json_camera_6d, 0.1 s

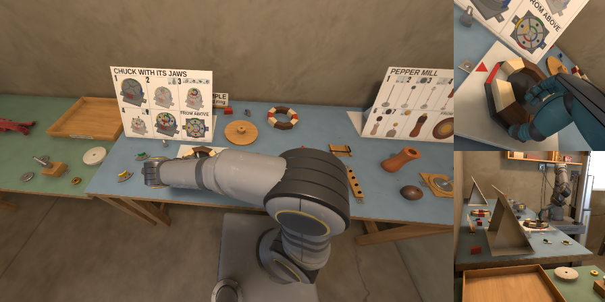R -134 79 588, -1 59 80, 38 -74 55, 45, tips 13 10 105, 18 68 105, 3 68 105. Base. Camera 1430, 0 -59 -81
{"arm": {"position": [-0.134, 0.079, 0.588], "rotation": [-0.924, -0.314, 0.220, 0.383, -0.741, 0.551], "gripper": 0.045, "thumb": [0.013, 0.010, 0.105], "index": [0.018, 0.068, 0.105], "middle": [0.003, 0.068, 0.105]}, "base": [0.000, 0.000, 0.000]}

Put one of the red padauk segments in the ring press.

{"arm": {"position": [-0.111, 0.041, 0.546], "rotation": [-0.933, -0.309, 0.186, 0.359, -0.752, 0.553], "gripper": 0.045, "thumb": [0.013, 0.010, 0.105], "index": [0.017, 0.068, 0.105], "middle": [0.003, 0.068, 0.105]}, "base": [0.000, 0.000, 0.001]}
